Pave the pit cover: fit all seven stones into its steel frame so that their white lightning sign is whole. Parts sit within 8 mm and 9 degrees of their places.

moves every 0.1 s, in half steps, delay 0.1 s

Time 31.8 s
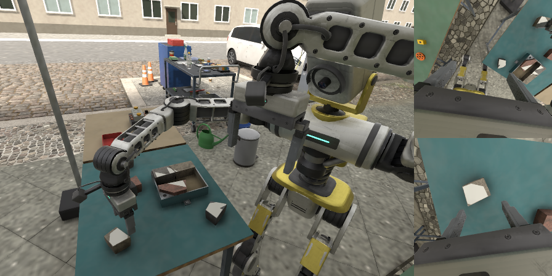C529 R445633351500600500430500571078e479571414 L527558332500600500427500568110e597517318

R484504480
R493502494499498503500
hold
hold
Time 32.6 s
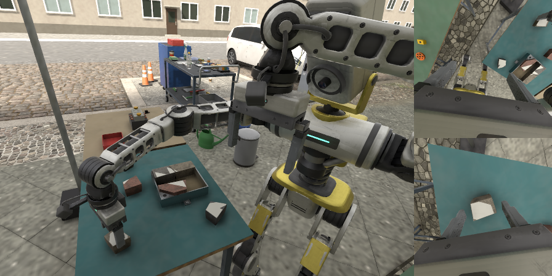C529 R441637345499600500427500568078e481574404 L527558332500600500427500568110e597517318

R501516502
hold
R500500500
hold
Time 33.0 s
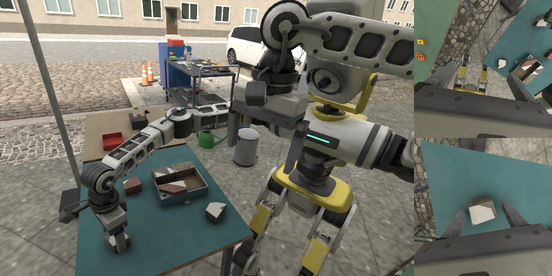C529 R441641345499600500427500568078e481576404 L527558332500600500427500568110e597517318

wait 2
R500500500500500500460
R500500500500500500460
R500500500500500500460
R498500501500500500460
R500500500500500500490
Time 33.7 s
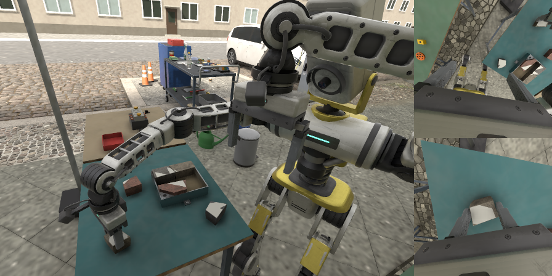C529 R441641345499600500427500568055e482576404 L527558332500600500427500568110e597517318

R500500500500500500490
R505492513500492500490
R516476537500482500500
R527452565500468500500
R537426587500456500500
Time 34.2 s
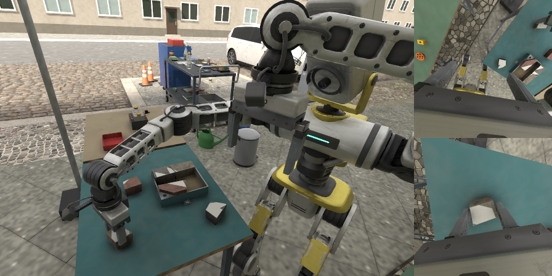C529 R443639348499600500422499563055e479574410 L527558332500600500427500568110e597517318

R545426603499448498500e491462629
R549450612501444497500e504476631
R550478616502442499500e516494628
R550494616502440499500e528506624
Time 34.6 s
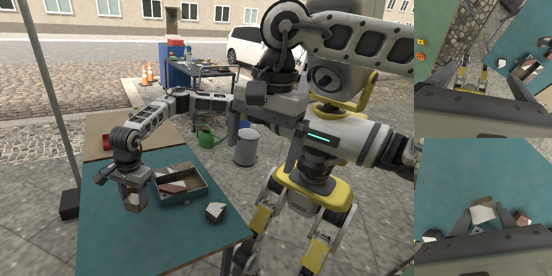C529 R452626370499600499405499530055e477567438 L527558332500600500427500568110e597516318

R549498612501442497500e537508614
R547500606501446497500
R540502590501454497500
R528502564502466499500
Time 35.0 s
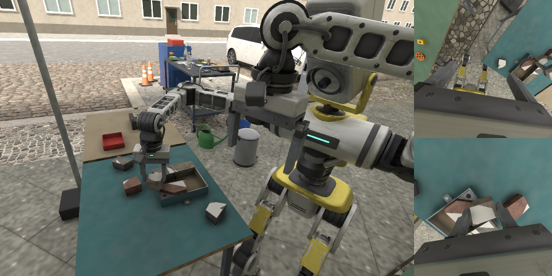C529 R462625394499600499401499488055e485569463 L527558332500600500427500568110e597517318

R515502539502480499500
R506500517500492500500
R502500506500498500500
hold
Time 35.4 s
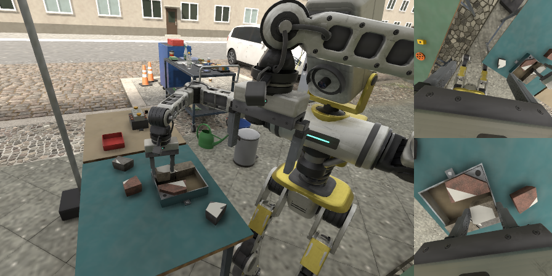C529 R466626404499600499404499471055e490571472 L527558332500600500427500568110e597517318

R500498500
R499500498
R499506496500502500500
R499516498
R499524498500502500500
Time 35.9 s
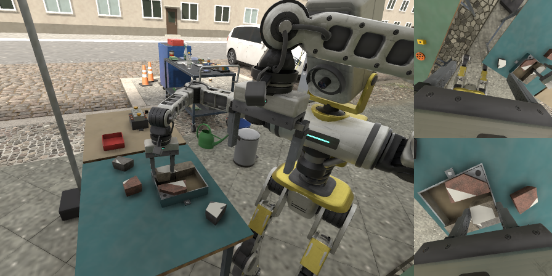C529 R466627403499600500404499471055e490571472 L527558332500600500427500568110e597517318

R500530500
R500532500
R500530500
R502524499
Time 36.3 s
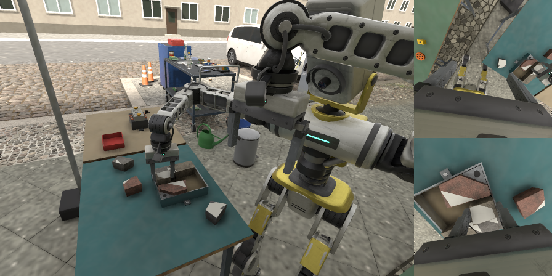C529 R466633403499600500404499472055e489571471 L527558332500600500427500568110e597517318

R502518499
R500510500
R500504500
hold
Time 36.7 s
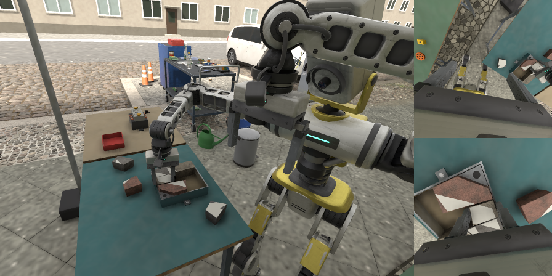C529 R466638403499600500404499472055e489572471 L527558332500600500427500568110e597517318

hold
R500500500500500500516
hold
hold
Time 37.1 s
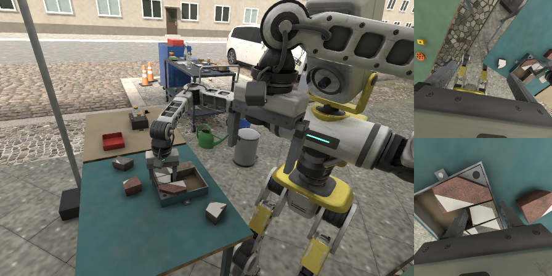C529 R466638403499600500404499472071e489572471 L527558332500600500427500568110e597517318

hold
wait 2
R500484500
R496470501500498500500
R478472515500488500500
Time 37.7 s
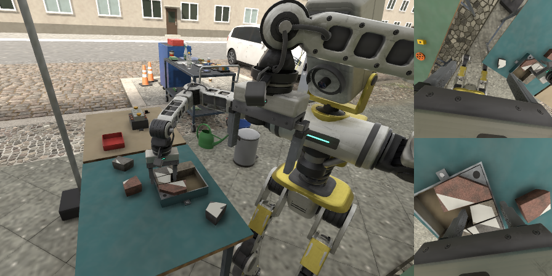C529 R466635403499600500404499472071e489572471 L527558332500600500427500568110e597517318

R456482530500476500500
R430490548500464500500
R412496561500454500500
R403500566500448500500
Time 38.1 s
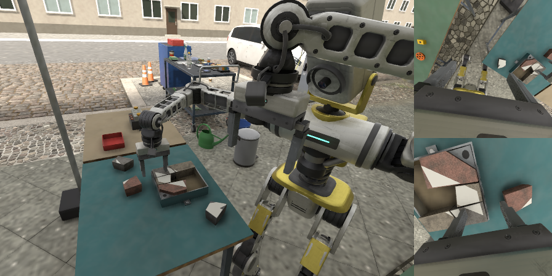C529 R454632411500600499412499453071e491572473 L527558332500600500427500568110e597517318

R399502568500444500500
R399504568500444500500
R399504568501444502500
R405508566501448502500e474494460 Le500500500
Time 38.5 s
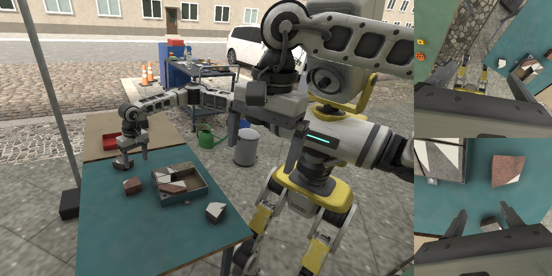C529 R432632426501600499438499421071e489572471 L527558332500600500427500568110e597517318

R413512558501454502500
R433508542501464502500
R457508527501474502500
R477504513
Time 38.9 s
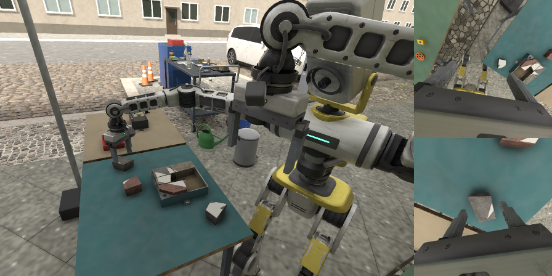C529 R416634437501600499465499406071e484571462 L527558332500600500427500568110e597517318

hold
hold
hold
hold
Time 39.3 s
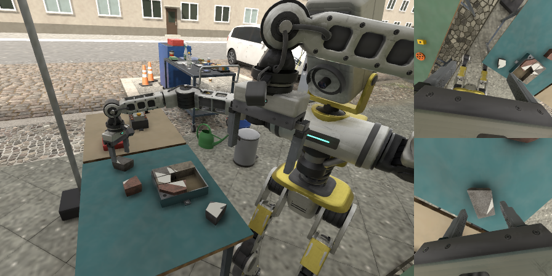C529 R414634438500600499468499405071e483572459 L527558332500600500427500568110e597517318

R500512500
R500526500500498500500
R500530500
R500526500
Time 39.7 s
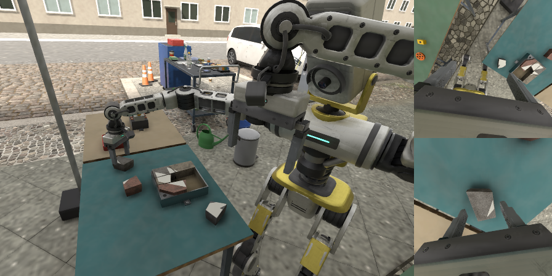C529 R414638438500600499469499405071e483572459 L527558332500600500427500568110e597517318

R500516500
hold
hold
hold
R501498502500500500460
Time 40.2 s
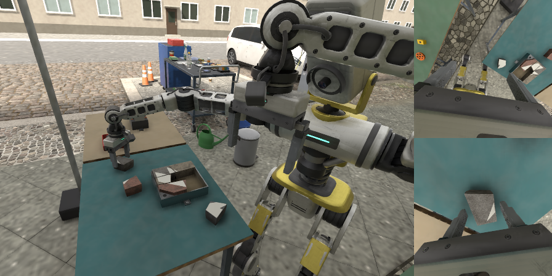C529 R414641438500600499469499405071e482574458 L527558332500600500427500568110e597517318

R501500502500500500460
R500500500500500500460
R500500500502500499460
R500500500500500500490
